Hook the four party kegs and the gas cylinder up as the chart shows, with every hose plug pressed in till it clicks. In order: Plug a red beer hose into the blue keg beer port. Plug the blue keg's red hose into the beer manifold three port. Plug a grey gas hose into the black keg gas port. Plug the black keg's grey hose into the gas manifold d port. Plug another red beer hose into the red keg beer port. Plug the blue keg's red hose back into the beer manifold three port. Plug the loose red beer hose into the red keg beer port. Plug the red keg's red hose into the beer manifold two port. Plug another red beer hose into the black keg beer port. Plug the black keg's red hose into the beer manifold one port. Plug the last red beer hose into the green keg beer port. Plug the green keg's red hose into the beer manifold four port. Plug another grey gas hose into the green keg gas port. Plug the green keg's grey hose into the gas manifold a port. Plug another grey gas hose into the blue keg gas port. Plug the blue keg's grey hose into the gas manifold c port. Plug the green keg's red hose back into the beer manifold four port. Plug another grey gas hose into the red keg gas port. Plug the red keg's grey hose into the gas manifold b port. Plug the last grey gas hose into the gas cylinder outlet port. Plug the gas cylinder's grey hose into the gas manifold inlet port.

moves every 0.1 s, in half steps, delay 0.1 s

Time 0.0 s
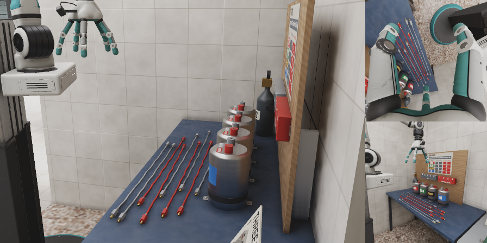C518 R428531531500600500490500599158t500410647i585472647m553573647r447573647l415472647e352442593

hold
B501504497
B504513488
B509526476
R502498508 B514538466
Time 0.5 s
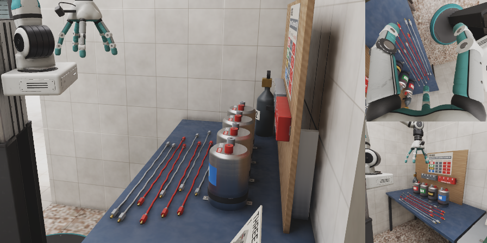C518 R427531532500600500492500600158t500410647i585472647m553573647r447573647l415472647e353442595

B517547458
B519553452
B521556449
B521556449
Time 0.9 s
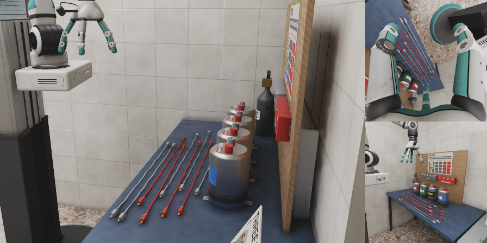C518 R426531545500600500506500600158t500410647i585472647m553573647r447573647l415472647e360442615

B519552452
B517546457
B513537465
B509526476
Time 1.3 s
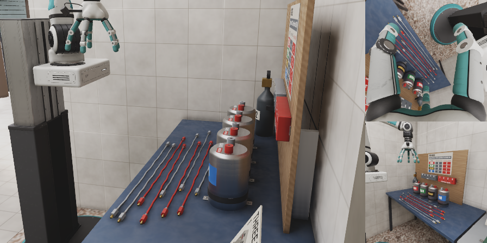C518 R427531558500600500519500598158t500410647i585472647m553573647r447573647l415472647e372442637

B504513488
hold
hold
hold
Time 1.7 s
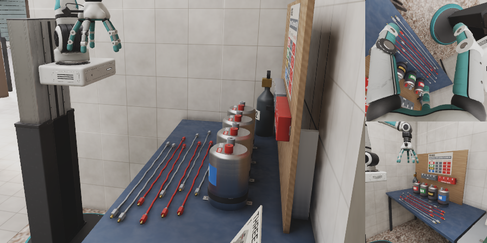C518 R428531560500600500523500597158t500410647i585472647m553573647r447573647l415472647e376441643

hold
hold
hold
hold
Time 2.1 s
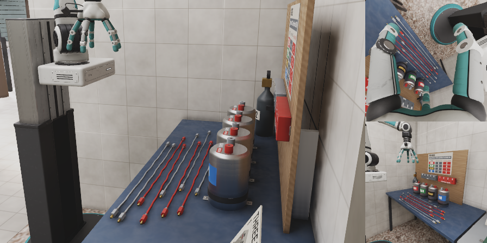C518 R427531560500600500523500597158t500410647i585472647m553573647r447573647l415472647e376442643

hold
R499502498
R500510500e500512500
R500522500e500524500
R500532500e500534500
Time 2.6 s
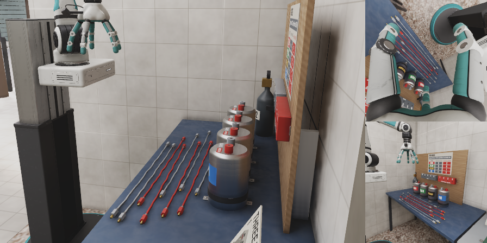C518 R427533560500600500523500597158t500410647i585472647m553573647r447573647l415472647e376442643

R499540498e500538500
R499550498e501540497
R499548498e501540497
R500542500e500540500
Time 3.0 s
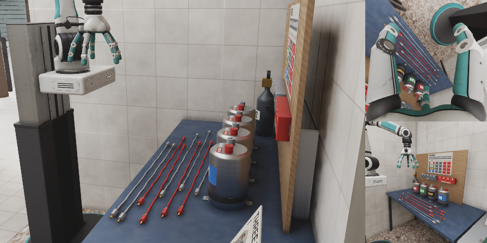C518 R427543560500600500523500597158t500410647i585472647m553573647r447573647l415472647e376450643

R500538500e498540501
R500538500e500540500
R499540498e500540500
R499538498e500540500
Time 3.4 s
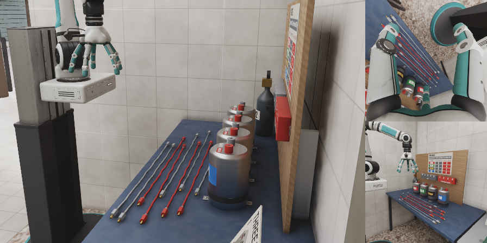C518 R428552560500600500523500597158t500410647i585472647m553573647r447573647l415472647e376459643

R500540500e500540500
R500538500e498540501
R499538498e500540500
R499538498e500540500
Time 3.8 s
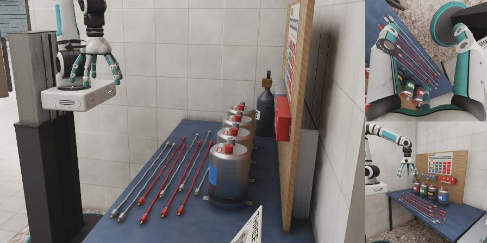C518 R428561560500600500523500597158t500410647i585472647m553573647r447573647l415472647e376468643

R500540500e500540500
R500538500e498540501
R499538498e500540500
R499538498e500540500
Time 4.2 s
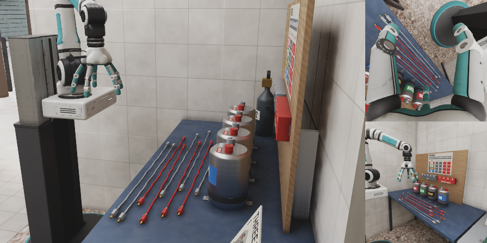C518 R428569560500600500523500597158t500410647i585472647m553573647r447573647l415472647e376477643

R500540500e500540500
R500540500e500540500
R500534500e499540503
R499524498e498540504
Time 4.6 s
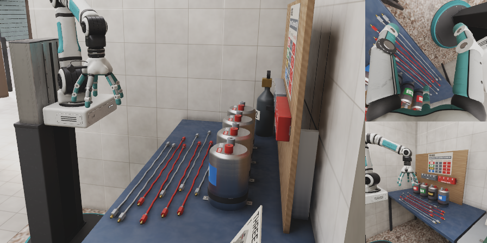C518 R427578560500600500523500597158t500410647i585472647m553573647r447573647l415472647e376486643

R499514498e499524503
hold
hold
hold
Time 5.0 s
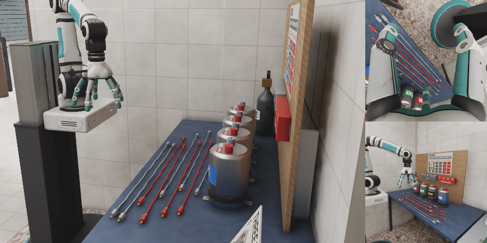C518 R427581560500600500523500597158t500410647i585472647m553573647r447573647l415472647e376491643

hold
R514512480503498501500t500501500i499500500m499499500r501499500l501500500
R530528457505494501500t500505500i495502500m497496500r503496500l505502500
R547544431506490503500t500508500i492503500m495494500r505494500l508503500
R557552416505488501500t500510500i491503500m494492500r506492500l509503500
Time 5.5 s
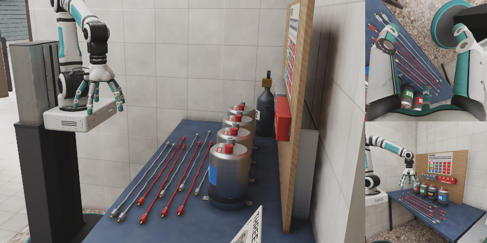C518 R431584556499600502521498598158t500412647i584473647m552571647r448571647l416473647e380490636

R562558408502488499500t500510500i490503500m494492500r506492500l509503500
R563562405498486497500t500508500i490503500m494491500r506491500l510503500
R564562404495486496500t500506500i490503500m494491500r506491500l510503500
R565560406494486494500t500505500i490503500m494491500r506491500l510503500
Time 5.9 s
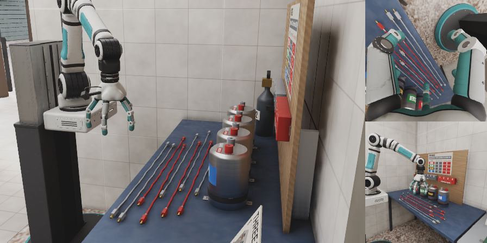C518 R444596536498600505511495599135t500424647i571477647m544561647r456561647l428477647e395492612

R565562406493486492500t500506500i490503500m494491500r506491500l510503500
R564564407490486492500t500507500i490503500m494491500r506491500l510503500
R560568409489486493500t500508500i490504500m493491500r507491500l510503500
R557574416489486493500t500508500i489504500m493491500r507491500l511504500
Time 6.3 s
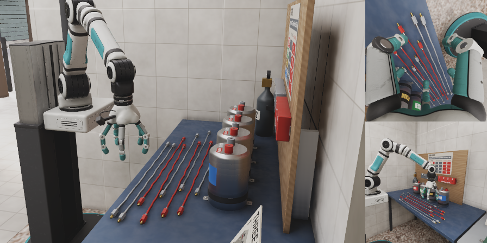C518 R459610515502600501500499600113t500432647i560480647m537550647r463550647l440480647e409502591

R550586427491486493500t500508500i489504500m493491500r507491500l511504500
R539596440494488494500t500508500i489503500m493491500r507491500l511504500
R523594464499492498500t500508500i489503500m493490500r507490500l511504500
R506584487501494502500t500509500i489504500m493490500r507490500l511504500
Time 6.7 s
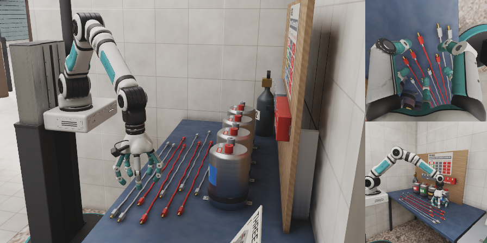C518 R470630499506600497490503599089t500442647i547485647m529540647r471540647l452485647e419517575

R500558500501496502500t500510500i489504500m493491500r507491500l512504500
R498530501t500511500i494502500m497495500r503495500l506502500
R498510501t500511500i495501500m497496500r503496500l505501500
Rt500511500
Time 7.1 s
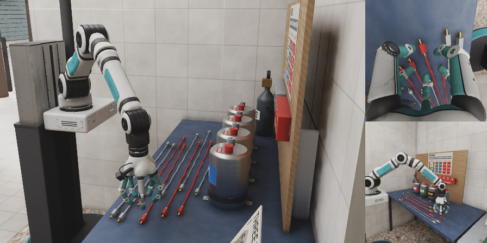C518 R472644497504600499486502599064t500453647i536489647m522530647r478530647l465489647e423526570

Rt500504499i493502498m496494498r504494498l507502498
Rt500513495i480507492m488484492r512484492l520506492
Rt500503500i501500500m500501500r500501500l499500500
Ri505498502l495498502
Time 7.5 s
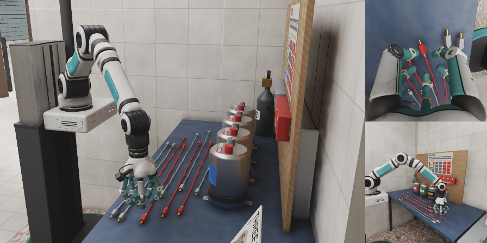C518 R471644497505600499487502599046t500464646i527491645m517523645r483523645l472491645e423526570

hold
hold
Ri502500500
Rl499500500
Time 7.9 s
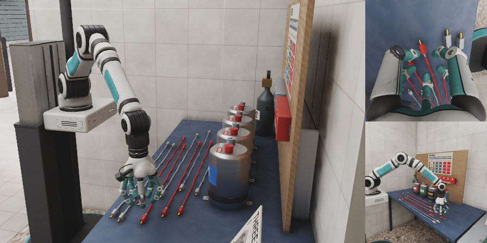C518 R471644497505600499487502599053t500465647i532489647m520528647r480528647l468489647e423526570

Rm501500500r499500500
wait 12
R498496504
hold
hold
hold
R513520502
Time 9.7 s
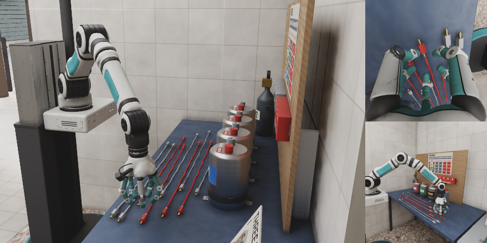C518 R471644497505600499487502599053t500465647i533490647m520528647r480528647l467489647e422525570

R523544500500502500500
R517552502
R505546501t500503500i498500500m499499500r501499500l502501500
R499536503t500506500i495501500m497496500r503496500l505502500
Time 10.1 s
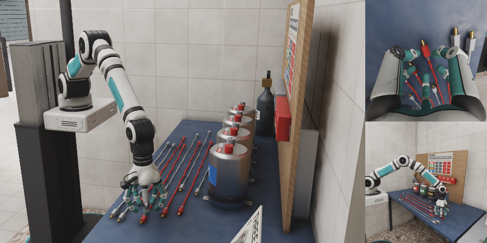C518 R475652497504600499487502599053t500465647i533490647m521528647r479528647l467489647e426531567

R499524503l505502500
R499512503t500506500i495502500m497496500r503496500l505502500
Rt500506500i495502500m497496500r503496500l506502500
Rt500506500m497496500r503496500l505502500
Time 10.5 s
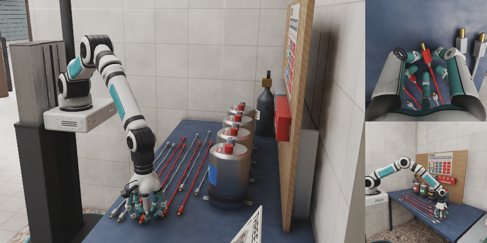C518 R475658497504600499488502599043t500471647i528490647m518524646r482524647l472491647e427534566

Rt500506499i501500500m497496500r503496500l506502500
Rt500507499m497496500r504496500l506502500
Rt500507499m497496500r504496500l506502500
Rt500507499m497496500r504495499l506502499
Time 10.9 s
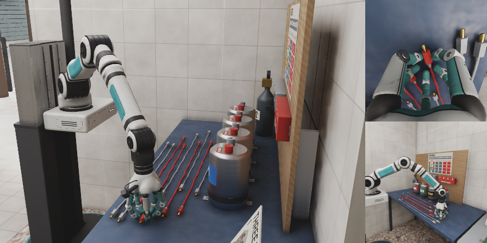C518 R475658497504600498487502599032t500476647i528493646m514520646r485520647l478493647e427534566

Rt500507499m497496500r503495499l506502499
Rt500507499m497496500r503495500l506502500
Rt500507499m497496500l505501500
R498502501t500508499m499499500r503496500l505501500
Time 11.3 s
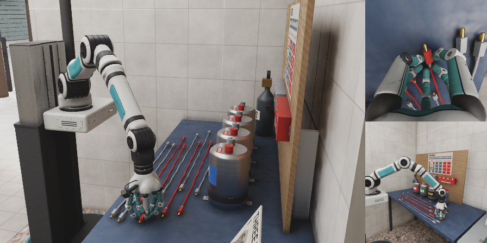C518 R475658497504600499487502599023t500481648i529493647m513517647r489514646l485495647e427534566

Rt500508499r504495500l506502500
Rt500509498l505502500
Rt500510498r504495500l506502501
Rt500510498r504494499l507503501
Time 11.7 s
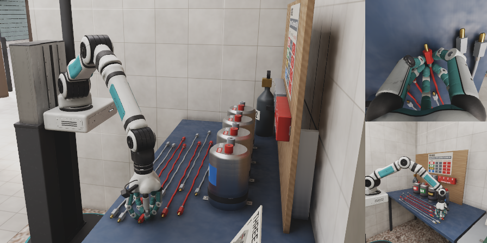C518 R475657497504600498487502599018t500485649i530493647m513518648r492511648l490497648e427534566

Rt500511498r505492501l508503500
Rt500512498r505491500l508503498
Rt500513497r505490498
Rt500514494i493499498m494493496r505491495l509504495
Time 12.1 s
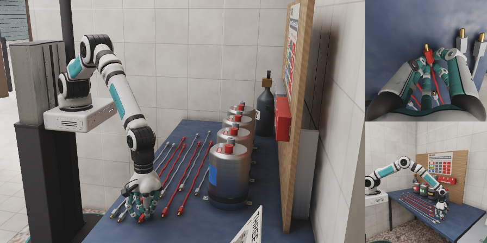C518 R475657497505600498488502599014t500488651i531493647m514519649r496508651l493497651e427534566

R496508505t500516491i488501496m491488494r508486493l515505493
R496504505
R496498505
R496484505
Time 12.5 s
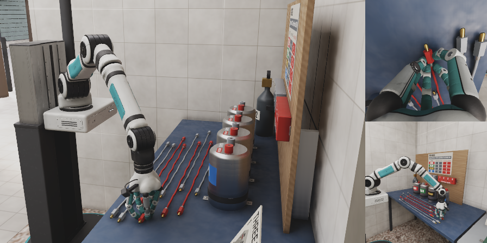C518 R475657497505600498488502599012t500489651i530493647m514518649r497508651l493498651e427534566

R497464502
R498442501
R499434503
R499450503
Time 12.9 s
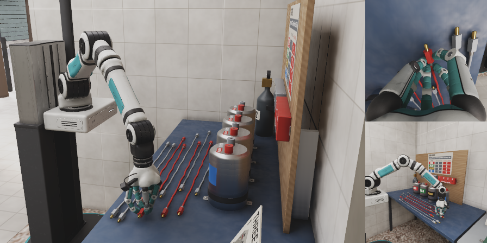C518 R475650497505600499488502599012t500490651i530493647m514519649r497508651l493498651e425530568

R498472501
Rm491489493r507486492l515504492
Rt500516492i490500497m490488493r508484492l516505492
R499498503i489501496m489487492r509483491l518505491
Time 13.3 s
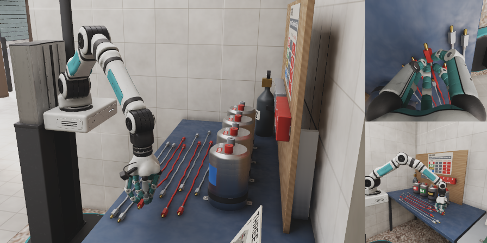C518 R475643497505600498488502599011t500490650i527494646m514518649r497508651l493498651e424526570

Rt500517491i488501495m489486491r510482490l519505490
Rt500518490i487502495m488485491r511481489l520506489
Rt500519489i486502494m487484490r511480488l521506488
Rt500520489i484503493m486483489r512479487l522507487
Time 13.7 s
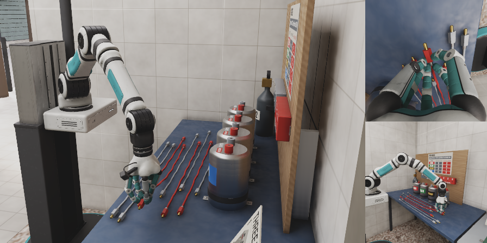C518 R475643497504600499488502599011t500491651i527493646m514518648r498508651l494499650e424526570

Rt500521488i483503492m486482488r512478486l523507486
R499496503i482504492m485481487r513477485l525507485
R501488506493504500500t500522487i481504491m484481486r513476484l526508484
R506476510481506499500t500523486i480504490m483480485r514475483l527508483
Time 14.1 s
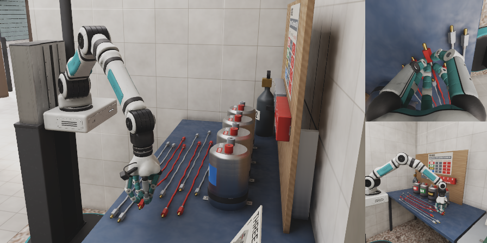C518 R475643497504600499488502599010t500491650i526493646m514517648r499507650l494499650e424526570

R511462519467508496500t500524486i479505490m483479485r515474482l528508482
R514452524460510491500t500525485i478505489m482478484r516473481l529509481
R516442528458512483500t500526484i478505488m481477483r516471479l530509480
R518438527459510473500t500526483i477506487m481477482r517470478l531509478
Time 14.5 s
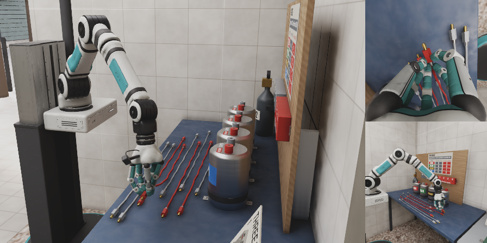C518 R477636500507597477494524597010t500491650i526493646m514517648r499508650l495499650e422516580

R517444525467506468500t500527482i476506486m480476481r517470477l532509477
R512454521479504468500t500528482i475506486m479475480r518469476l533510476
R510460517485502470500t500528481i474507485m479475479r518468475l535510475
R514454520487500461500t500529480i473507484m478474478r519467473l536510473
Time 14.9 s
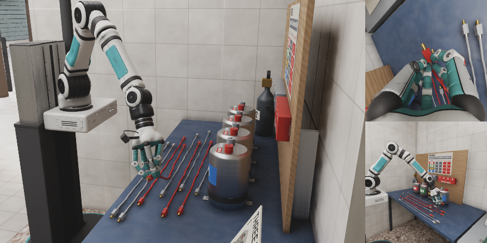C518 R482624504525585453508546588009t500492650i525494646m514516648r500507650l495499650e416504592

R520444526491498449500t500530480i472507483m478473477r520466472l537511472
R517444525497496448500t500531479i471507482m477472476r520465471l537511471
R515454521504494456500t500531478i470508481m476472475r520464469l538511470
R516464519510492462500t500532477i470508480m476471474r521463468l539511468
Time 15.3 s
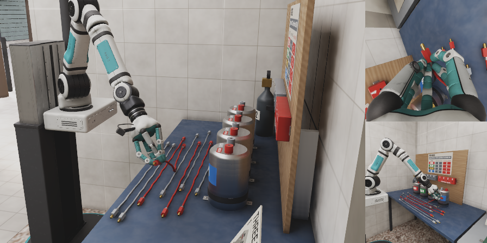C518 R486612508552568448523547585009t500492650i525494646m515516648r500508650l496500649e408499599

R517460518513490460500
R522452522522484455500
R529446522532480451500
R533446520538478454500
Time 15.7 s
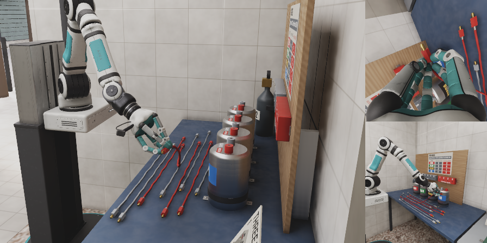C518 R492602513575553461528529592009t500492650i525494646m515516648r501508650l496500649e404498599

R538450517540482458500
R545454513545490462500
R552460509550502466500
R554470505551516468500
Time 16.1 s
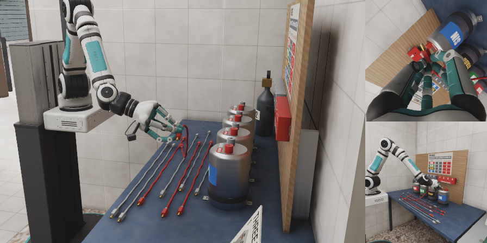C518 R501591518592535484520491598009t500492650i525494645m515516648r501508650l496500649e405501593

R553482504549526473500
R553490499549530476500
R551494496549532476500
R551498496549530476500
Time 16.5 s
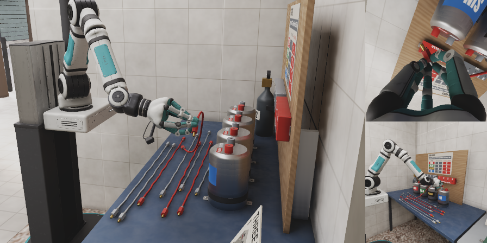C518 R513587518595521479529451582009t500492650i525494646m515515647r501508650l496500649e411503592

R553500495549530476500
R556504493549530473500
R558506492546526475500
R559512491538520478500
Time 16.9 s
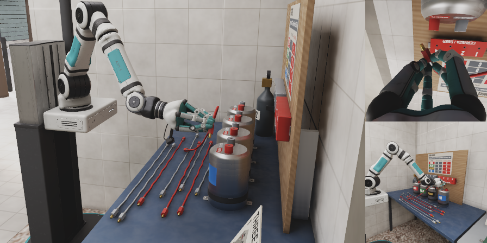C518 R526587516592514464532419550009t500492650i525494645m515515647r501508650l496500649e419506592

R552512490529514483500
R537508492517508490500
R519502496506504494500
hold
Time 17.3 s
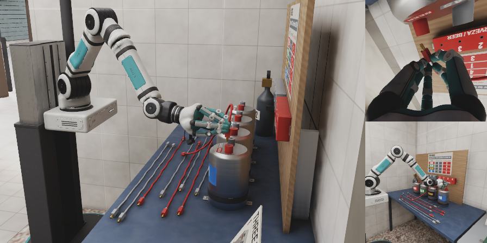C518 R537590514590512457525407527009t500492650i525494646m515515647r501508650l496500649e427511590

hold
hold
hold
R498502501514500496500
